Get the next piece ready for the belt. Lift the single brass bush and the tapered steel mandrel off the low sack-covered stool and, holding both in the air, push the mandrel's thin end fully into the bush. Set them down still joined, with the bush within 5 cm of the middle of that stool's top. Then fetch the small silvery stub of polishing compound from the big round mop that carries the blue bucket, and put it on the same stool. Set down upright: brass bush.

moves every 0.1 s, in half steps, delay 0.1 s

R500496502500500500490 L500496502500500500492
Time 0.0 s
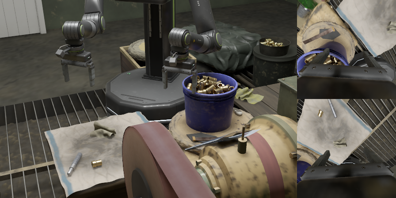C527 R426668623500600500410500543110e435627694 L525677618500600500410500543110e562646676

R504496496496498496500 L490494492498502502500
R509496484489494488467 L477490475494504504473
R517496471483490477500 L454484450490506508500
R522494457476484467464 L426478425487512515460
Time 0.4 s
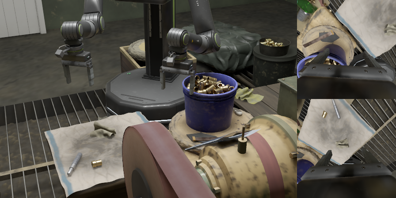C527 R428668619510599493408511538082e433627694 L520675612496600496411498545099e558645672

R524490451472482463500 L412474414483516517466
R524486453470484459485 L406472410481516517471
R520478457470488457500 L402470415483518517500
R514470463470490455497 L398468421485520515497
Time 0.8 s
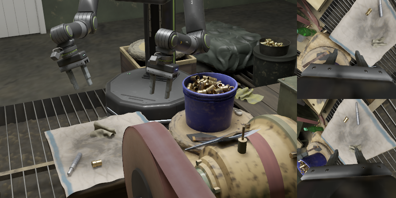C527 R433666608540588476413545521052e424625693 L499670592482597486418493557056e544640660

R508464468470492453500 L394466427487522513500
R501458470472496453500 L391464433488524509500
R491450472472500453500 L389464445488526507500
R481444473472504453500 L384464455490528504500
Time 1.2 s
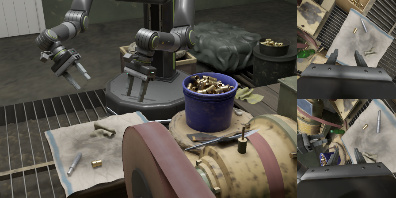C527 R433657600568562461434575505049e414622693 L475664577473594482430493571053e526630649

R471442475474510455500 L380464468490532502500
R461440478474512459500 L379462480490534500500
R463446482478512465500 L395468489492532498500
R471456487483510473500 L420474494494524498500
